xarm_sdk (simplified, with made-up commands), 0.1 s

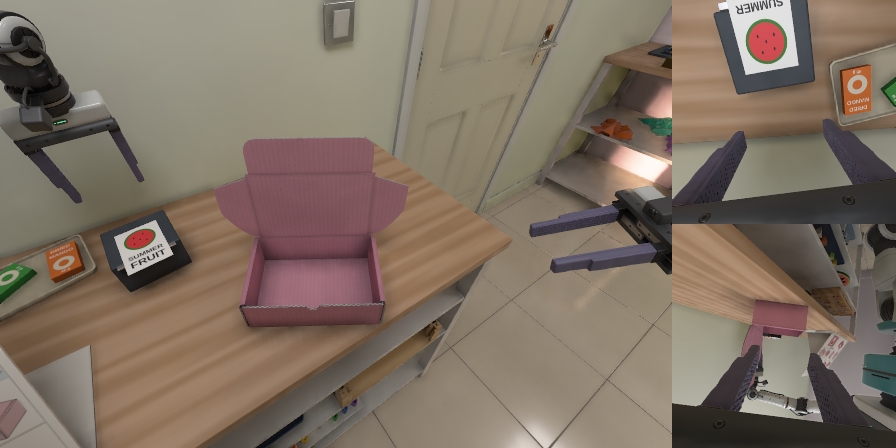R 490 -292 146, -8 94 -32, -100 -8 1, 62. L 571 496 145, 12 10 -99, -68 74 -1, 98. Base. Head 6 45. Camera 151 8 499, 71 7 -70, 10 -99 0
right.set_servo_cartesian([490.4, -292.1, 145.8, 178.9, 71.3, -86.5])
right.set_gripper_position(410)
left.set_servo_cartesian([571.4, 496.5, 144.5, -179.6, 9.1, -137.4])
left.set_gripper_position(648)
base.move(0.0, 0.0, 0.0)
head.move(5.8, 44.8)

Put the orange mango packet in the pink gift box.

right.set_servo_cartesian([490.4, -292.4, 145.7, 179.1, 71.3, -86.5])
left.set_servo_cartesian([571.5, 495.5, 144.5, -179.8, 9.1, -137.4])
left.set_gripper_position(651)
base.move(0.0, 0.0, 5.3)
